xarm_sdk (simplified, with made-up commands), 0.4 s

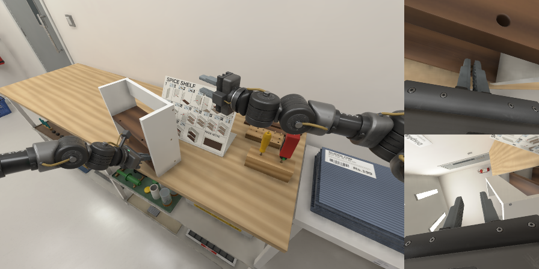R 642 -20 387, 73 68 -2, -1 -1 -100, 32. L 616 225 69, 56 -45 -70, -63 -77 -1, 6. Base. Head -1 42. Camera 131 -2 631, 74 -2 -67, -2 -100 0
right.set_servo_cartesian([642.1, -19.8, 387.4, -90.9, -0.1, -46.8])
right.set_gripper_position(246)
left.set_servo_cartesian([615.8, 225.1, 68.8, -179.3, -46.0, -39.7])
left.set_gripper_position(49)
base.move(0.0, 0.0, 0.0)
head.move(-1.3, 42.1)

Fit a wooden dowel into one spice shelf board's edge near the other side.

right.set_servo_cartesian([644.5, -19.2, 385.9, -91.0, 0.0, -46.8])
left.set_servo_cartesian([615.4, 225.6, 49.0, -179.8, -45.1, -39.5])
left.set_gripper_position(2)
